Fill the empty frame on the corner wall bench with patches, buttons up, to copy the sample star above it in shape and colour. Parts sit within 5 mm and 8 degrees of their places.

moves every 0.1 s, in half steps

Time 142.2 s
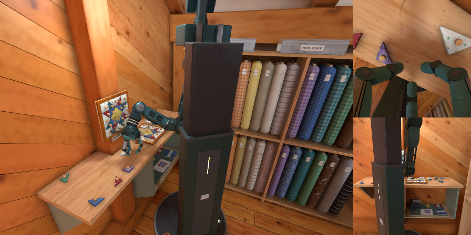C525 R438640432494600496541506591034t500474653i522513652m478513652e507613462

R454500394500478497500
R456500392502480496500
R457500391502480496500
R458502393500480497500
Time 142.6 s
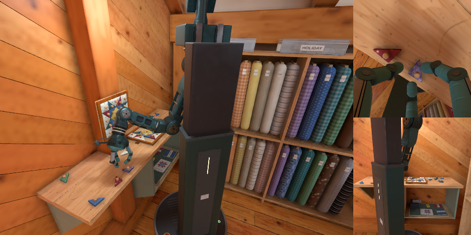C525 R429640410498600497527503596034t500474653i522513652m478513652e492608452

R458504393501480499500
R460506391501480499500
R461508390501480499500
R464512393501480499500
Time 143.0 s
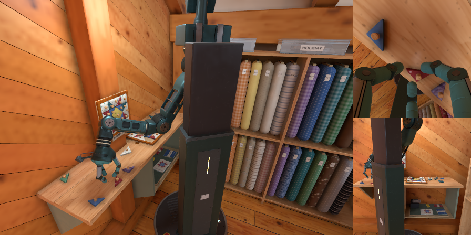C525 R421642388500600499512501599034t500474653i522513652m478513652e479598439

R469512405500482500500
R474510422500486500500
R481506445501490501500
R488502465500494503500
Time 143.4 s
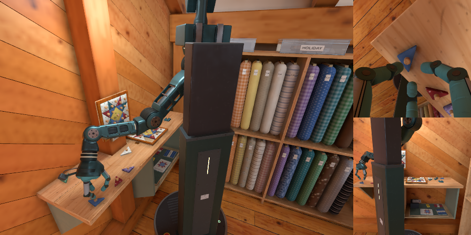C525 R416644371501600501501499600034t500474653i522513652m478513652e470585427

R495500483
hold
hold
hold
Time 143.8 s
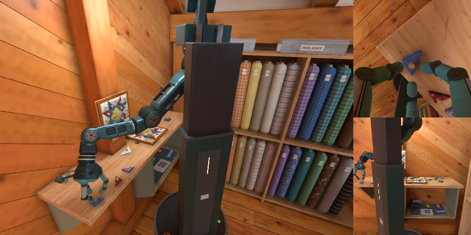C525 R416644369500600500500500600034t500474653i522513652m478513652e469583425

R500518503t500503500i498499500m502499500
R501534501t500509500i493496500m507496500
R500538500t500513500i490494500m510494500
R499530499t500506500i490495500m510494500
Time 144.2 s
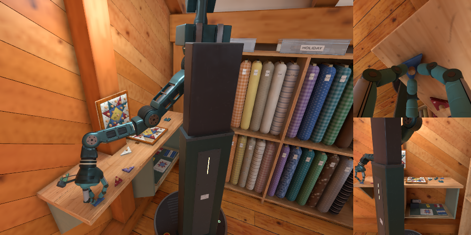C525 R416651369500600501500499600017t500484653i515509653m484509653e469582425

R500520500t500506500i496498500m505497500
R500508500t500502499i499499499m501499499
R501508501t500507497i493496496m507496496
Rt500512494i487492492m513492492
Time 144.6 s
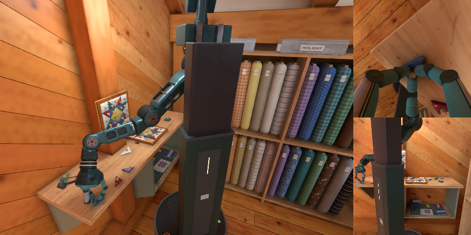C525 R416652368500600500500500600011t500487652i512507652m488507652e468581424

Rt500515493i483490490m517490490
R501502504t500514493i484491490
R500490503m516491490
R500476503t500511494
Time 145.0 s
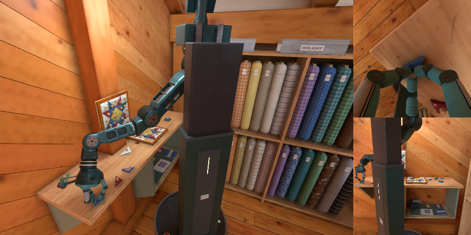C525 R415651369500600500500500600007t500489651i511506651m488507651e468582425

R501460510500502500500
R504454523500506500500
R509462543500512500500
R513474563500518500500
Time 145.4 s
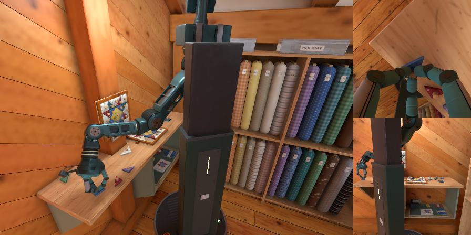C525 R417642375500600500506500600007t500489651i511506651m488507651e472588429

R525484585500524500500
R532486600500528500500
R540490606500530500500
R543494606500532500500
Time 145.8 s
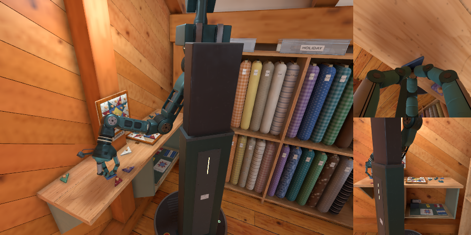C525 R424639396499600499526502596007t500489651i511506651m488507651e482601442

R546498606500532500500
R546500606501532501500
R547500605501530501500
R547500605501530501500
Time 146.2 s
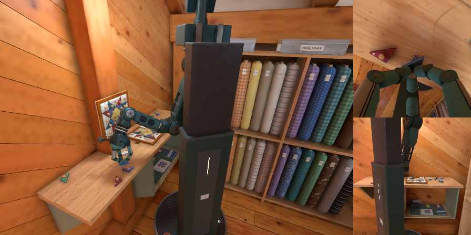C525 R433639418497600498547503588007t500489651i511506651m488507651e497610454

R547500605500532500500
R549500604500532500500
R548500602501532501500i484492490m517492490
R546500603501532501500i484492490m517492490
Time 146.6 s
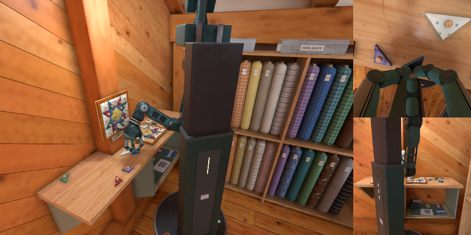C525 R443639439495600499566504575007t500489651i511506651m488507651e513614462

R547500605501532501500i484493490m517492490
R546498606503532503500i484493491m517492490
R543498606504534502500i484493491m517492490
R536500607503534500500i484493491m517492490
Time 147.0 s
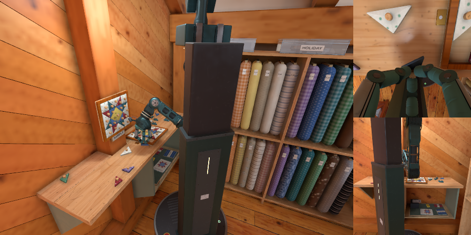C525 R453638461493600500582505557007t500489651i511506651m488507651e527615464

R522500609501534499500i484493491m517492490
R507500614500532497500i484493490m517492489
R490502616500532497500i484493490m517492489
R475504613500530494500i484493491m517492490
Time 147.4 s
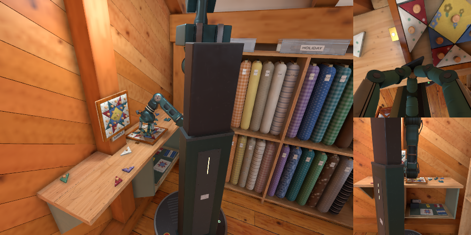C525 R454638484495600500593505536007t500489651i511506651m489507651e525615463

R459508608500528494500i484493491m517492490
R444510600500528494500i484493491m517492490
R438510578500524494500i484493490m517492490
R440508556500518497500i484493490m517492490
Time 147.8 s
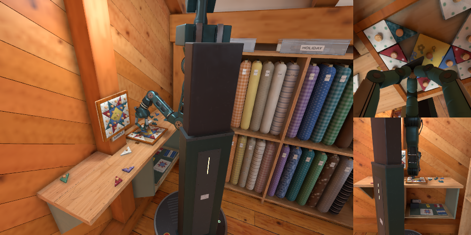C525 R443640503499600500598501519007t500489651i511506651m489507651e511613472

R453506534501512499500i484493490m517492490
R468504518501508499500i484493490m517492490
R484502509i484494490m517492490
Ri484494490m517493490
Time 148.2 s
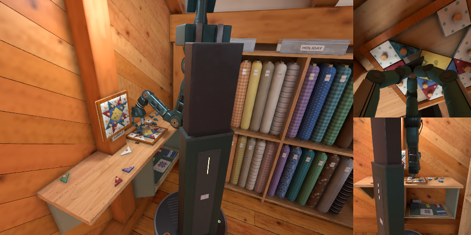C525 R437641506500600500599500514007t500489651i511506651m489507651e504612476

Ri484494491m517493490
Ri484494491m517493490
R500502500i484494491m517493490
R499518499i484494491m517493490
R499534499i483494491m517493490
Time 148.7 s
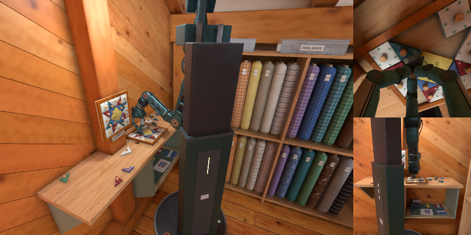C525 R437643506500600500599500514007t500489651i511506651m489507651e505612476

R500536500i483494491m517493490
R500530500i483494491m517493490
R500520500i483494491m518493490
R500514500i483494491m518493490
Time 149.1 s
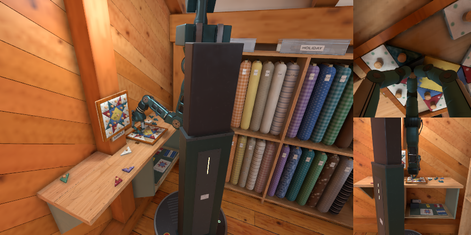C525 R437649506500600500599500514007t500489651i511506651m489507651e507613475

R500508500i483494491m518493490
R500508500i483494490m518493489
Ri483494490m518493489
Ri483494490m517493490
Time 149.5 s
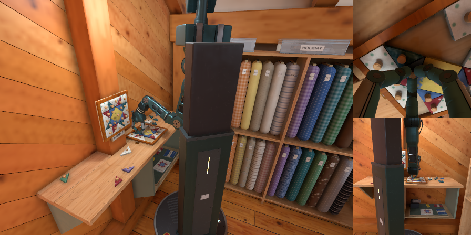C525 R437650506500600500599500514007t500489651i511506651m489507651e507613475

Ri483494490m518493490
Ri483494490m518493490
Rt500508496i487496493m513495493
R500502500t500503499i495498498m505498498
R500502500499502499500t500499500i501500500m499500500
R500500500
R500500500500500500500t500498500i501501500m499501500
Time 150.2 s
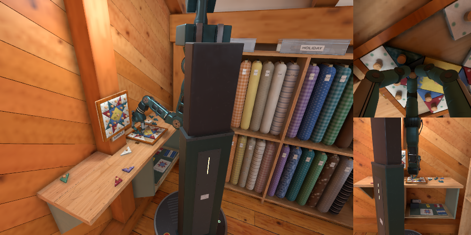C525 R437650506500600500599500513011t500488652i512507652m487508652e507613475

R500498500500498500500t500498500i502501500m498501500
R500496500t500493500i505503500m495503500
R500484500t500487500i510506500m490506500
R500472500t500489501i508505501m492504501
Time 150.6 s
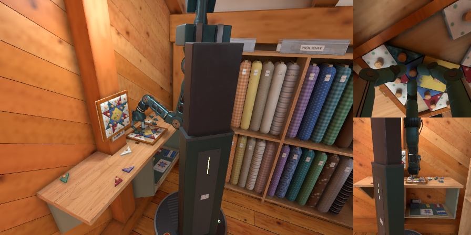C525 R437647506500600500599500514027t500478652i519511652m481511652e507613475

R502466509500502500500
R506466519500504500500
R513474536500510500500
R522482555500514500500
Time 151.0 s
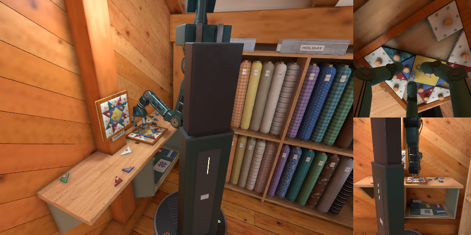C525 R439641512500600500600500509034t500474653i522513652m478513653e505612477

R531488574500518500500
R536490589501520499500
R538496594501524499500
R538502594501524499500
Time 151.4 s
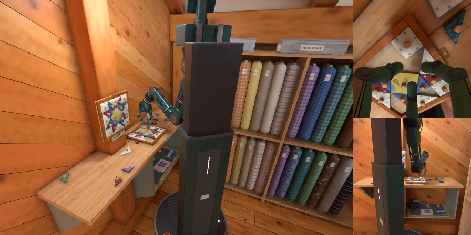C525 R446640530500600500600500493034t500474653i522513652m478513653e504610484

R540510593500524500500
R540514590500522500500
R535516581501520499500
R529514566501516499500
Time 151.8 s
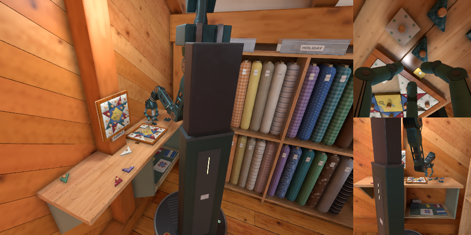C525 R454643548500600500598500478034t500474653i522513652m478513653e505608491

R520510547503512500500
R512504529503508500500
R506502513
R503502503500500500500
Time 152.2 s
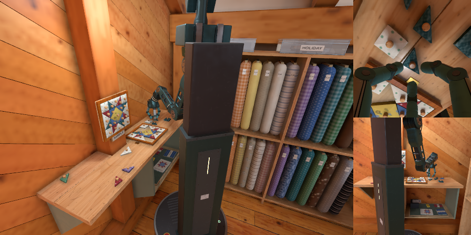C525 R457644553500600500596500474034t500474653i522513652m478513653e505607494

hold
R500500500
R500502500t500503500i498499500m503499500
R500518500t500509500i493496500m507496500
R501534499t500512500i490494500m511494500
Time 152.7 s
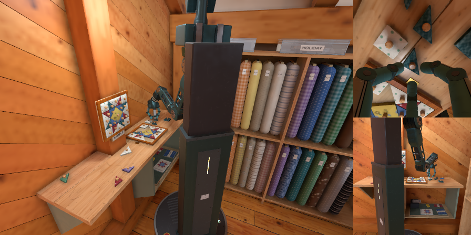C525 R457645553500600500597500474029t500478653i520512653m480512653e505607494

R500538500t500504499i497498499m503498499
R501532501t500505498i493496497m507496497
R500520500t500502500i498499500m502499500
R500508500t500503501i497499501m503498501
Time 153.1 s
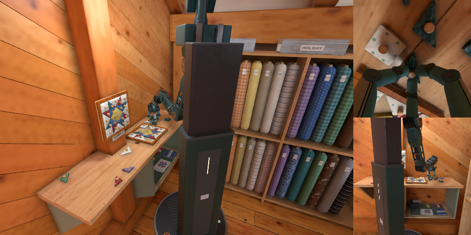C525 R457652553500600500597500474012t500485651i513507651m488507651e506608493

Rt500502501i498499501m497502501
R500504500t500503498i496498498m503498498
Rt500508495i490494494m509495494
R500500500t500512493i485491490m516491491
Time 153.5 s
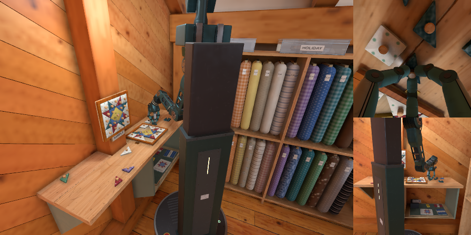C525 R457652553500600500597500474010t500487652i512507652m488507651e506608493

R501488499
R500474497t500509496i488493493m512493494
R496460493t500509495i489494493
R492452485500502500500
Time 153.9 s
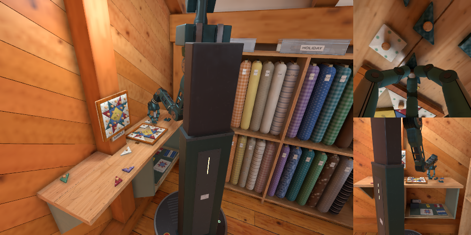C525 R457647553500600500597500474008t500487651i511506651m489506651e506608493

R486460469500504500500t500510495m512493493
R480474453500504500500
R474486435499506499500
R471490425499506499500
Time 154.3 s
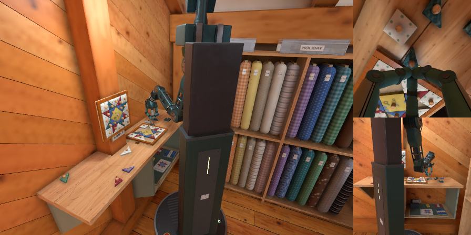C525 R453641544500600500596500471000t500492649i507504648m494504648e505609489

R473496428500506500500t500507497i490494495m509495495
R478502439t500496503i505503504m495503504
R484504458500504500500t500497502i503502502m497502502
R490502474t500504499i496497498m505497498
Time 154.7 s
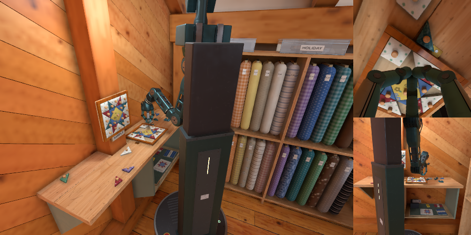C525 R448641531500600501595500468003t500490651i509505651m491505651e506611482

R495502488t500500501i500500501m500500501
Rt500504498i495497498m505497498
R500500500t500497501i503502502m497502502
Rt500497501
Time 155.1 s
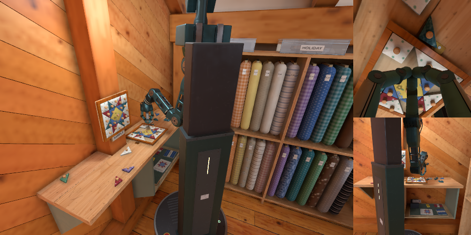C525 R447641529500600501594500467002t500490651i508505651m492505651e506611481

R501500501t500494502i505503502m494503502
R502502511500498497500t500490501i509505501m491505501
R504504526499496493500t500486500i512507500m488507500
R509508543498496489500i510506500m490506500
